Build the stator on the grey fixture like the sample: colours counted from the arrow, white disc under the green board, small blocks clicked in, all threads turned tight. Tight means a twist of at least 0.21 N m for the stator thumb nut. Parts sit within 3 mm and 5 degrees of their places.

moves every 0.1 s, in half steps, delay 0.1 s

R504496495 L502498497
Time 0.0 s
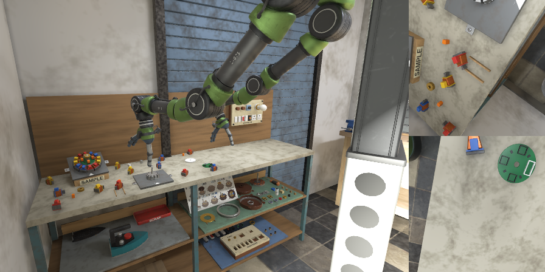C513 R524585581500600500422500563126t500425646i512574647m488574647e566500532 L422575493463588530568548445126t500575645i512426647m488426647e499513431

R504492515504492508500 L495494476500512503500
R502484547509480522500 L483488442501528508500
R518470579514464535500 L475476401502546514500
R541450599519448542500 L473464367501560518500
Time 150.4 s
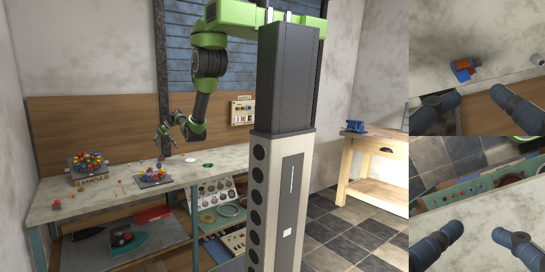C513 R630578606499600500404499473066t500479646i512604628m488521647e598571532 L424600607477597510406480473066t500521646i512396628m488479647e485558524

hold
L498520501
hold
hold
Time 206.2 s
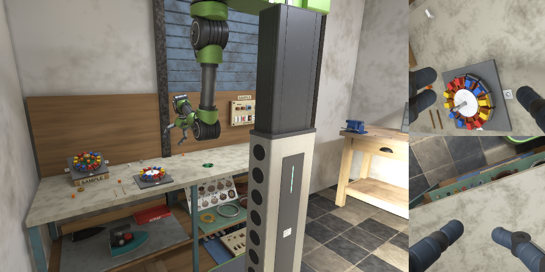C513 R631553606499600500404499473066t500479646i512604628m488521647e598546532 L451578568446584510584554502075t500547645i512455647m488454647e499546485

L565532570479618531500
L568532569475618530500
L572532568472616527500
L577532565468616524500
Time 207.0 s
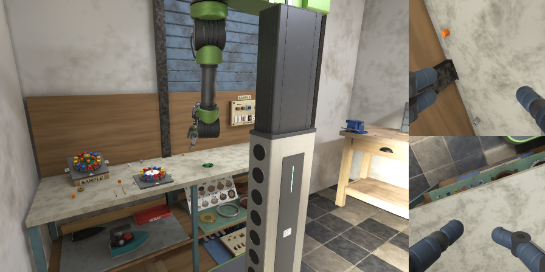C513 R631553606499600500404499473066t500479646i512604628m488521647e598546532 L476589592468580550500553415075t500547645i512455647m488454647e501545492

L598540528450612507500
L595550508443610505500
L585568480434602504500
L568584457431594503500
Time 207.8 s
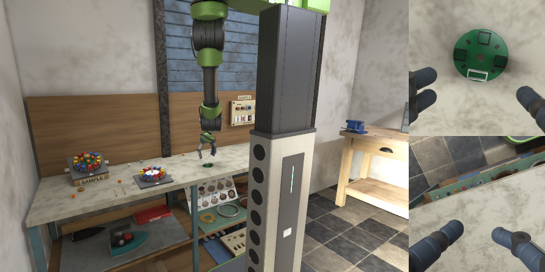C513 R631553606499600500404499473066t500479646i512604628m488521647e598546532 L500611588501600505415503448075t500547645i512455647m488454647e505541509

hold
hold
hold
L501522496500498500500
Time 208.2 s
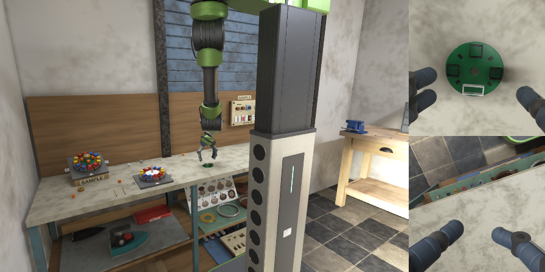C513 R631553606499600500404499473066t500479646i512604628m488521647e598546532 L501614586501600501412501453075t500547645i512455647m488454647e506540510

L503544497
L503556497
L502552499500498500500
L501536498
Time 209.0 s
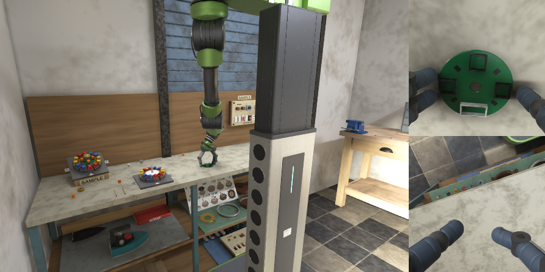C513 R631553606499600500404499473066t500479646i512604628m488521647e598546532 L501623586501600500413501452075t500547645i512455647m488454647e506539513

hold
Lt500491500i500508500m500508500
Lt500498500i500502500m500502500
Lt500495500i500504500m500504500
Lt500495500i500504500m500504500
hold
Lt500495500
Lt500495500i500505500m500503500
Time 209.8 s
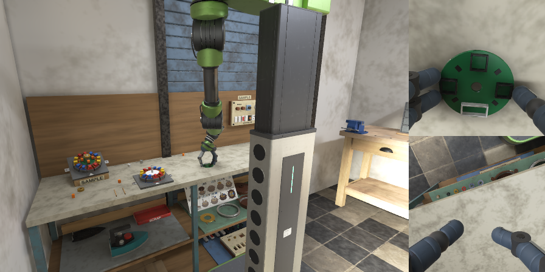C513 R631553606499600500404499473066t500479646i512604628m488521647e598546532 L501623586500600500413501451066t500542645i512459646m488459647e506539513

hold
hold
Lt500495500m500504500
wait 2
L512502480500516500500
L522502465500536500500
L535502450500564500500
L541502441500584500500
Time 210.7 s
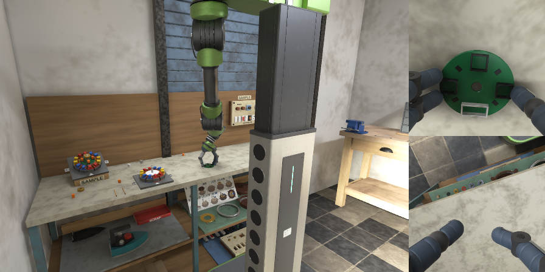C513 R631553606499600500404499473066t500479646i512604628m488521647e598546532 L503623584500600500408501462064t500541645i512460647m488460647e507540510

L545502438500598500500
L544502440500604500500
L541502441500606500500
L541502443500606500500
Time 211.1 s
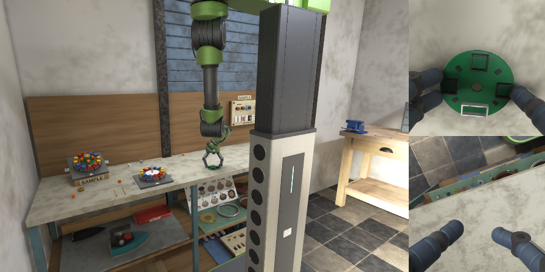C513 R631553606499600500404499473066t500479646i512604628m488521647e598546532 L511623575501600500401501514064t500541645i512460647m488461647e506545494

L543502442498604499500
L544502440500602500500
L541502441500588500500
L538502446500568500500
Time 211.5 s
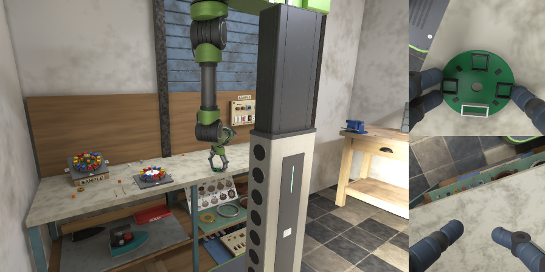C513 R631553606499600500404499473066t500479646i512604628m488521647e598546532 L518623566500600499425501566064t500541645i512460647m488461647e502546478

L525502461501542498500
L515502477501522498500
L505502489
L502502494498504499500
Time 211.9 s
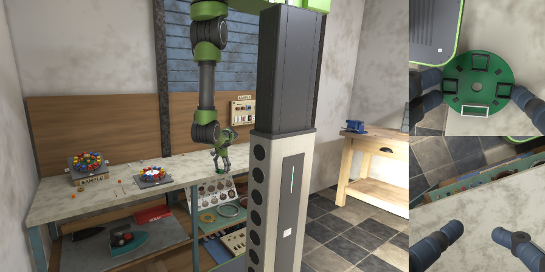C513 R631553606499600500404499473066t500479646i512604628m488521647e598546532 L522623561500600500442500582064t500541645i512460647m488461647e498545470

hold
hold
hold
L501500498500500500500
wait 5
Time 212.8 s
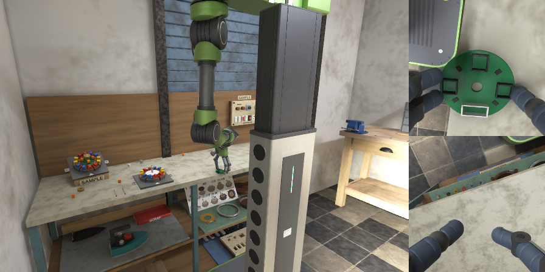C513 R631553606499600500404499473066t500479646i512604628m488521647e598546532 L522623560500600499443500582064t500541645i512460647m488461647e498545470

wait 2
Lt500496500i500503500m500502500
Lt500499500i500501500m500501500
Lt500501500i500499500m500499500
Lt500503500i500498500m500498500
Lt500504500i500496500m500496500
Lt500505500i500495500m500494500
Lt500506500i500495500
Lt500505500
Lt500504500
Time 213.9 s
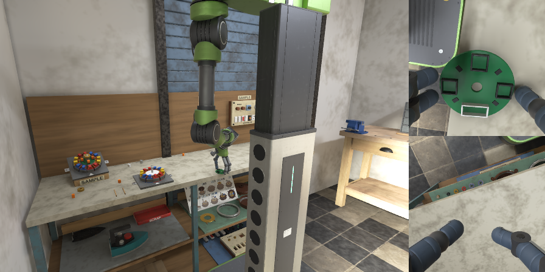C513 R631553606499600500404499473066t500479646i512604628m488521647e598546532 L522623560500600499443500582074t500546645i512455647m488455647e498545470

hold
L501500498502500501500
L499504498505500504500
L499508496509500505500t500499500
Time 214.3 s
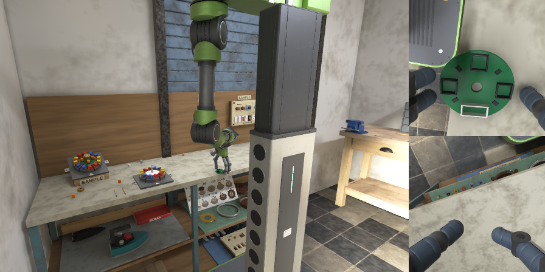C513 R631553606499600500404499473066t500479646i512604628m488521647e598546532 L522623560500600500443500582079t500550646i512454647m488454647e498545470

L497510495512500508500t500498500
L497510495512498508500
Lt500498500
Lt500498500
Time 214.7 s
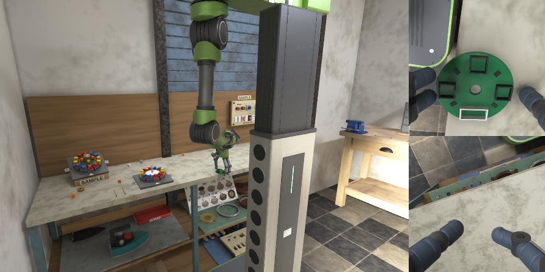C513 R631553606499600500404499473066t500479646i512604628m488521647e598546532 L522625560496600507443492582078t500549645i512454647m488454647e497545469

Lt500497500
hold
L499502496
Lt500497500i500501500m500501500
Lt500490500i500509500m500509500
L499500496t500497500i500502500m500502500
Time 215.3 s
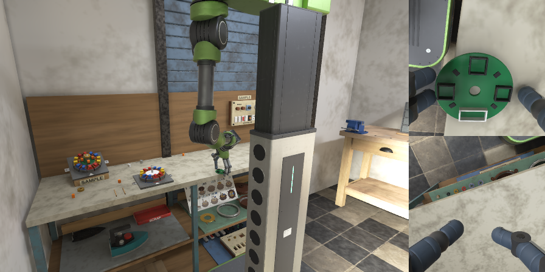C513 R631553606499600500404499473066t500479646i512604628m488521647e598546532 L522625560495600508443491582077t500548645i512454647m488454647e497545468

Lt500493500i500504500m500504500
Lt500491500i500505500m500505500
hold
hold
Lt500492499i500505499m500505499
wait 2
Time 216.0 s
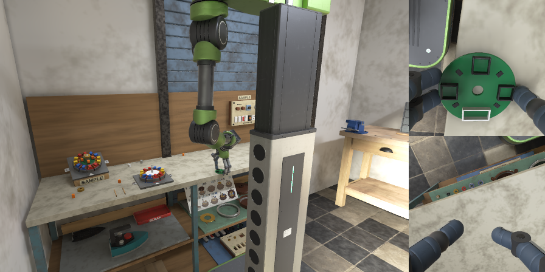C513 R631553606499600500404499473066t500479646i512604628m488521647e598546532 L521624560495600508443491582066t500543645i512460647m488460647e497545468

L501496498t500492500
L501466496
L499428498500496500500
L493386496500484500500
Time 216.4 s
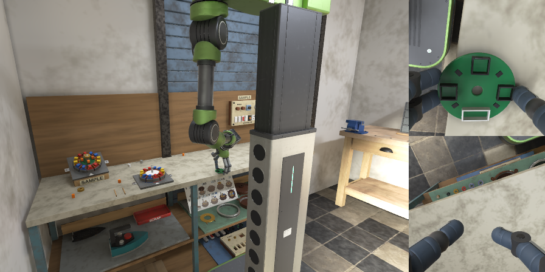C513 R631553606499600500404499473066t500479646i512604628m488521647e598546532 L522622560495600507443491582065t500542645i512460646m488460646e497545468

L481362493500470500500
L445372482500456500500
L406398472500444500500
L371436464499436502500
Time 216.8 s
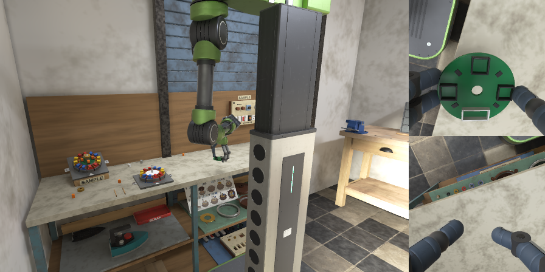C513 R631553606499600500404499473066t500479646i512604628m488521647e598546532 L516602559494600507430491570065t500542645i512459646m488459646e495545465

L352466458499430502500
L340488455499426502500
L336496454499422502500
L337500452499420502500
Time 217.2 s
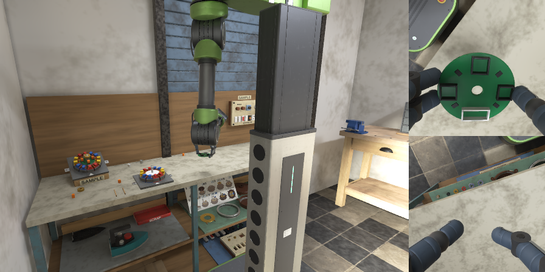C513 R630553606499600500404499473066t500479646i512604628m488521647e598546532 L493596553492600504408491538065t500542645i512459646m488459646e498544459

L336500454499422502500
L336500454499422502500
L334500453499426502500
L334500453499430502500
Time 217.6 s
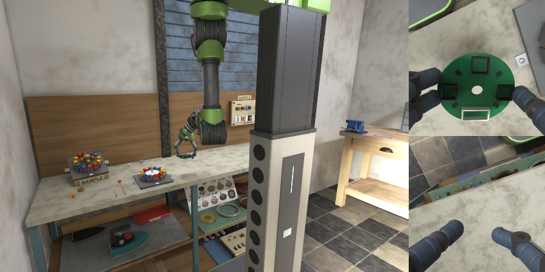C513 R631553606499600500404499473066t500479646i512604628m488521647e598546532 L466596546492600500400492495065t500542645i512459646m488459646e505544461

L334500453499434502500
L336502454499442504500
L342506456499452504500
L370520461499468504500
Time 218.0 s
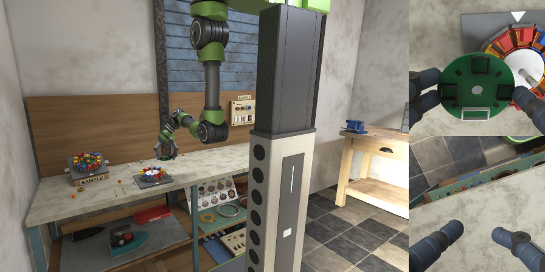C513 R631553606499600500404499473066t500479646i512604628m488521647e598546532 L440596539493600497408492461065t500542645i512459646m488459646e506546472

L402534470
L443530480
L472518488499498502500
hold
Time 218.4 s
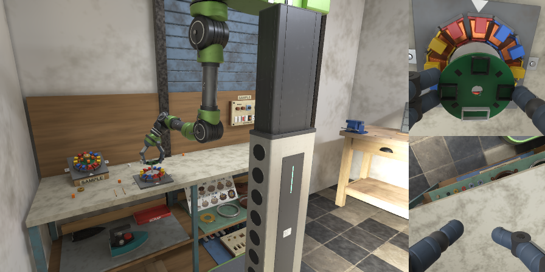C513 R630553606499600500404499473066t500479646i512604628m488521647e598546532 L425600534493600496413491451065t500542645i512459646m488459646e501546480

hold
hold
L502506501499502504500
L501512502496502505500
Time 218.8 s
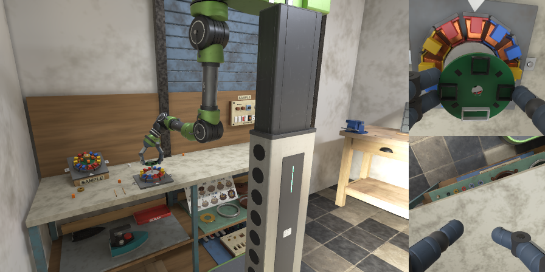C513 R631553606499600500404499473066t500479646i512604628m488521647e598546532 L424601534492600496413491451065t500542645i512459646m488459646e501546480

L502514501
L502512501
L501512498
L501514498
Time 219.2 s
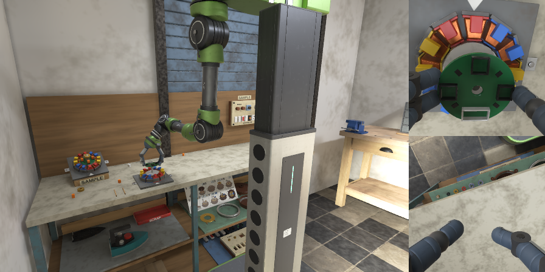C513 R630553606499600500404499473066t500479646i512604628m488521647e598546532 L424603535490599494413488452065t500542645i512459646m488459646e501546480

L501520498
L501526498
L501530498
L501530498i500505500m500507500
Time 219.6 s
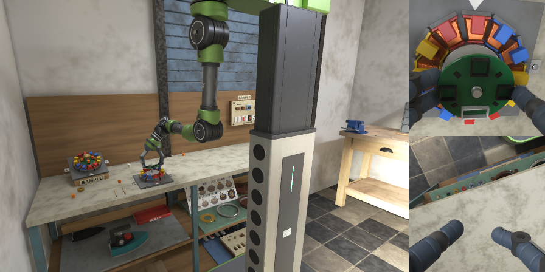C513 R630553606499600500404499473066t500479646i512604628m488521647e598546532 L424606534490599494413488452065t500541645i512460646m488459646e501546480

L501522498
hold
hold
hold
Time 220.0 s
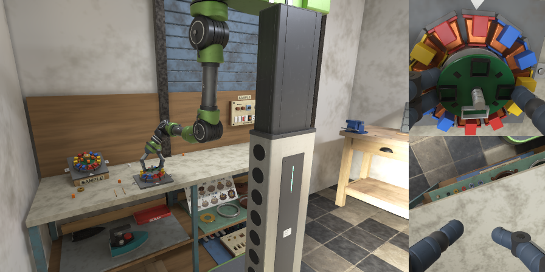C513 R630553606499600500404499473066t500479646i512604628m488521647e598546532 L424610534490599494413488452065t500541645i512460646m488459646e500546480

hold
Lt500497500i500502500m500503500
Lt500499500i500500501m500500501
Lt500502500i500498500m500498500
Lt500503500i500498500m500498500
Lt500502500
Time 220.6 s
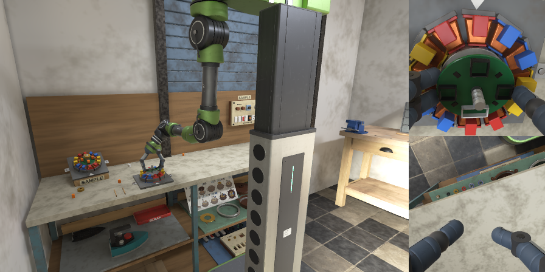C513 R630553606499600500404499473066t500479646i512604628m488521647e598546532 L424610534490599494413488452067t500542645i512459647m488458647e500546480

hold
hold
hold
hold
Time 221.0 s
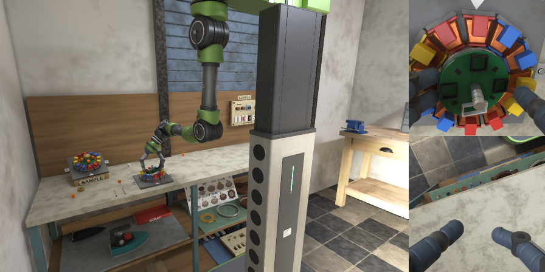C513 R630553606499600500404499473066t500479646i512604628m488521647e598546532 L424610534490599494413488452070t500544645i512458647m488457647e500546480

hold
L500496500t500503500i500497500m500497500
L500492500
Lm500496500
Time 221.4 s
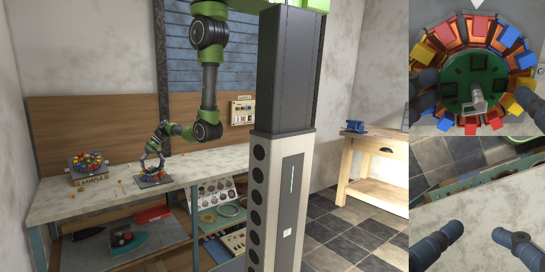C513 R630553606499600500404499473066t500479646i512604628m488521647e598546532 L424610534490599494413488452071t500545645i512457647m488457647e500546480

L501492498t500501500m500498500
Li500499500
hold
hold
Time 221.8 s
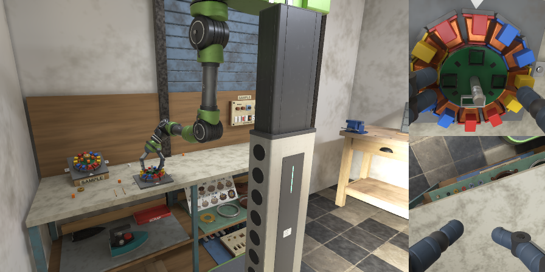C513 R630553606499600500404499473066t500479646i512604628m488521647e598546532 L424609535490599494413488452075t500547645i512455647m488454647e500546480

hold
L499466502t500492500i500508500m500508500
L495434509502502501500t500488500i500512500m500512500
L482408534t500488500i500512500
L466402563504504499500t500488500i500512500m500512500
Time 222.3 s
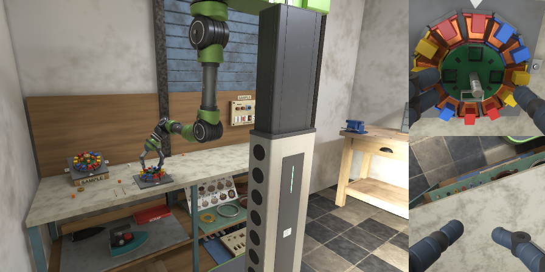C513 R630553606499600500404499473066t500479646i512604628m488521647e598546532 L424605535490599495413488452064t500541646i512460647m488459647e500546480

L451408592507506498500t500488500i500512500m500512500
L442418610511508499500t500488500i500512500m500512500
L438428618511508497500t500498500i500502500m500502500
L435430621513508497500t500493498i500506498m500506498
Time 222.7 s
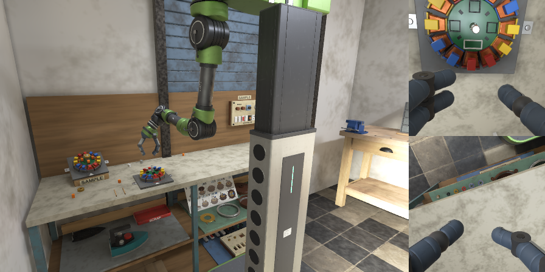C513 R630553606499600500404499473066t500479646i512604628m488521647e598546532 L417590548490599498411490455036t500527646i512474647m488473647e492545490

L435432621513508497500t500499500i500501500m500502500
L435432621513510499500t500492498i500507499m500507499
L437432621513510499500t500488497i500509498m500510498
L437432621513508497500t500500501i500500501m500501500
